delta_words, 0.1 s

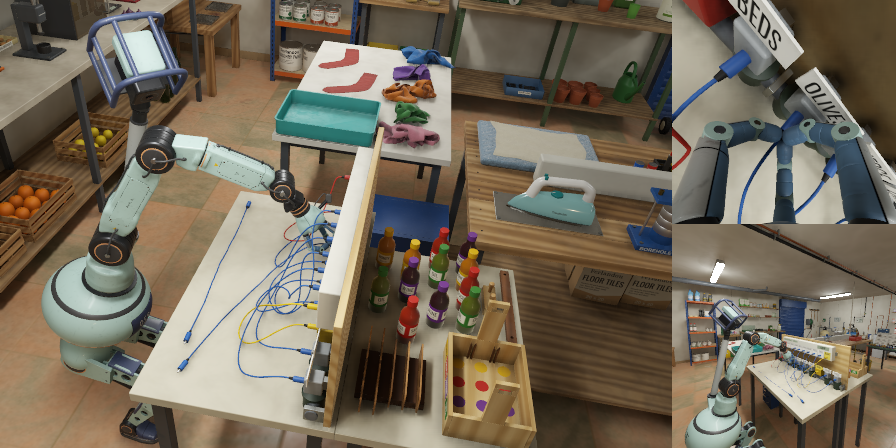R 65 1085 1336, 59 80 -1, 14 -12 -98, 4, tips 0 -11 131, 7 3 129, -9 6 132. Base. Camera 1165, 5 60 80, 100 -8 0

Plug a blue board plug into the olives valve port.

R right 0 open 19t500493502i511507504m491504500 B500500500
